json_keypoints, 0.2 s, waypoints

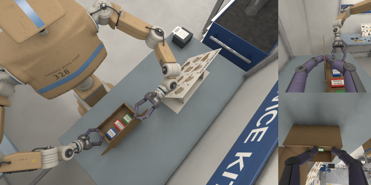R 367 -146 92, 2 65 -76, -100 2 -1, 31, tips 0 -24 146, 0 24 146. L 478 65 280, -2 -98 -18, -100 1 1, 0, tips 0 7 146, 0 -7 146. Base. Camera 609 -39 1049, -26 24 -93, 70 71 -1
{"right": {"points": [365.0, -224.3, 183.6, 392.7, -146.8, 92.6, 341.9, -145.7, 92.3], "thumb": [0.0, -23.5, 145.9], "index": [0.0, 24.0, 146.3]}, "left": {"points": [480.3, 182.6, 301.0, 468.4, 64.7, 279.9, 488.4, 64.4, 279.8], "thumb": [0.0, 7.3, 145.7], "index": [0.0, -7.0, 146.2]}, "base": [0.0, 0.0, 0.000]}

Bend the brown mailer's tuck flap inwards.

{"right": {"points": [364.7, -224.5, 179.0, 392.4, -147.7, 87.3, 339.9, -146.7, 87.2], "thumb": [0.0, -25.6, 146.9], "index": [0.0, 23.8, 146.6]}, "left": {"points": [474.7, 183.1, 300.6, 464.4, 65.2, 278.7, 484.3, 64.9, 280.0], "thumb": [0.0, -10.9, 135.3], "index": [0.0, 19.0, 131.2]}}
